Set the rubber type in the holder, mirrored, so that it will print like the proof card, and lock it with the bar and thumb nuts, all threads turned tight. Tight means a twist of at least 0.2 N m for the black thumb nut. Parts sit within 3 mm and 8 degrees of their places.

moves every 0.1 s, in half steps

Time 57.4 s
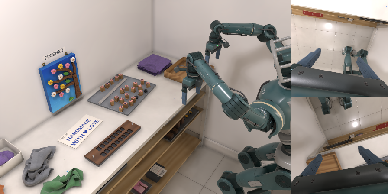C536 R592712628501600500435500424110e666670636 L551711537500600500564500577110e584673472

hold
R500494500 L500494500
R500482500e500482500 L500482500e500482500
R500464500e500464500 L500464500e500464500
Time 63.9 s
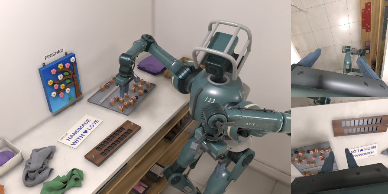C536 R464728570488599506450499413033e496686637 L551695418500600501450500586110e623657427

R478540629506554504500
R478538627508554504500
R480536627508552504500
R480536629508552504500
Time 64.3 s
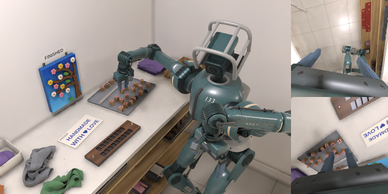C536 R460736597489598514421499438033e506706649 L551695418500600501450500586110e623657427

R480534631508552502500e553556528
R480532631508552502500e551526524
R480530633508552502500e549508522
R480530633508554502500e541494519
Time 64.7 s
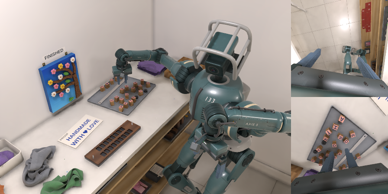C536 R456744624494598521404500472033e517714654 L551695418500600501450500586110e623657427

R480526631508552502500e528486513
R480526631510552500500e518494507
R480524629508552500500
R480524629508552500500
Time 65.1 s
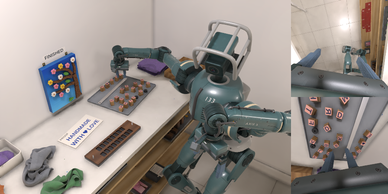C536 R452749651503596527401500511033e522713656 L551694418500600500450500586110e623657427

R480522629508552498500
R480520627508550498500
R482520619506542498500
R484522611506536498500
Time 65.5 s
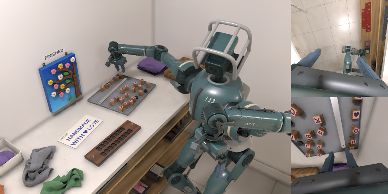C536 R449754677515595528411501545033e515709654 L551695418500600500450500586110e623657427

R483528597504526498500
R483536581502516500500
R486538563502508500500
R489534538504504502500
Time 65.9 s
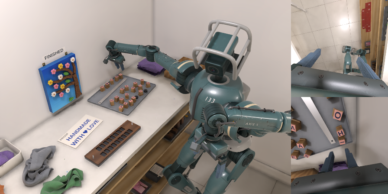C536 R447762695521594527419501558033e503706646 L551695418500600500450500586110e623657427

R493526516
R496516506
R496508502
hold
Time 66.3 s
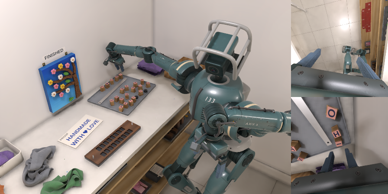C536 R446766697520594528419500558033e500707644 L551695418500600500450500586110e623657427

hold
hold
R496518498
R494536496
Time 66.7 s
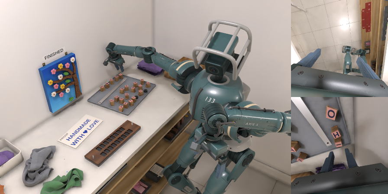C536 R446767697520594528419500558033e499707644 L551695418500600500450500586110e623657427

R494548496
R498550498
R500538500
R500520502
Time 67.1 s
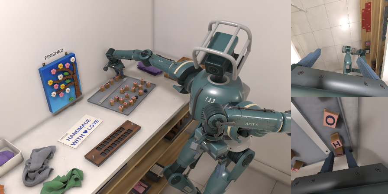C536 R445777697520594528419500558033e496711641 L551695418500600500450500586110e623657427

R498508500
hold
hold
R500498500500498500479
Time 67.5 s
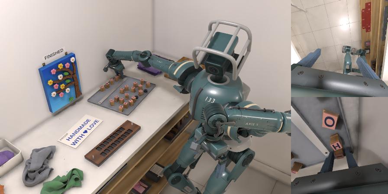C536 R445778697520594528419500558033e495711640 L551695418500600500450500586110e623657427

hold
R500500500500500500500
hold
hold
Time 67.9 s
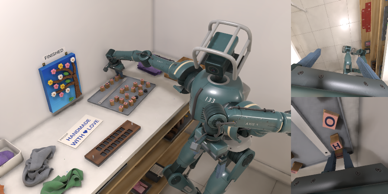C536 R445778697520594528418500558021e495711640 L551695418500600500450500586110e623657427

hold
R500484500
R502466500
R502444498
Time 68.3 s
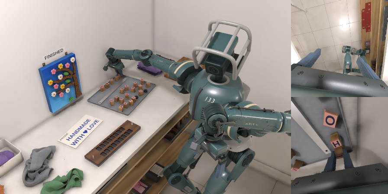C536 R445774697520594528418500558021e497709641 L551695418500600500450500586110e623657427

R504434488
R505440464498500498500
R508454438
R511466408
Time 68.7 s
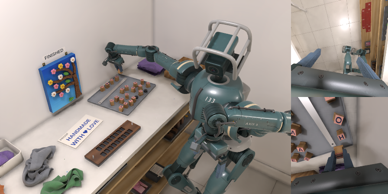C536 R446762689520594528418500558021e505707648 L551695418500600500450500586110e623657427

R514478387e551518528 Le500500500
R518488373500502500500
R516494367
R518496367
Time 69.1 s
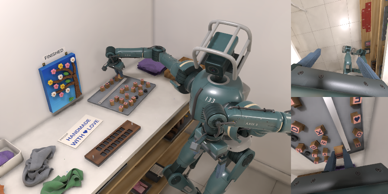C536 R449758664519594529419499558021e514710653 L551695418500600500450500586110e623657427

R518496367498500498500
R518498367
R515498365
R515498365
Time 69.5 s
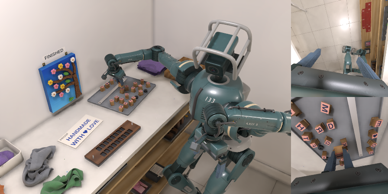C536 R452757637519594529418499558021e511708651 L551695418500600500450500586110e623657427

R517498365
R518498367
R518498367
R515498365e438474448
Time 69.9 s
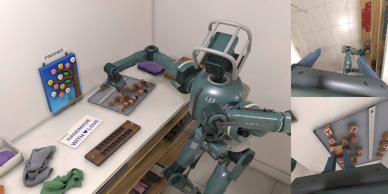C536 R456756609519594528418499558021e501705645 L551695418500600500450500586110e623657427

R516498367e436466440
R516496367e434468430
R518496369
R518496367
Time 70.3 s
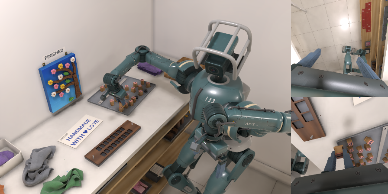C536 R459756581520594528418500558021e487699631 L551695418500600500450500586110e623657427

R518498367
R516500369
R516506373e456484395
R514518389
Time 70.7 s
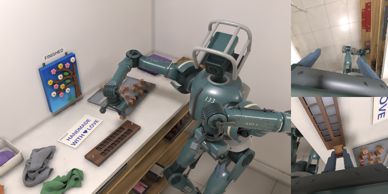C536 R463756554520594528419500558021e475695609 L551695418500600500450500586110e623657427

R511530412
R506534448
R503532476
R500522494
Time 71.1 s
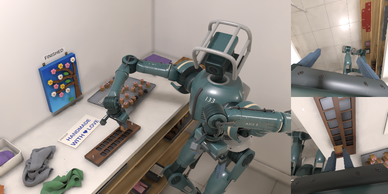C536 R465761541520594528419500558021e472697597 L551695418500600500450500586110e623657427

R498512498
hold
hold
hold
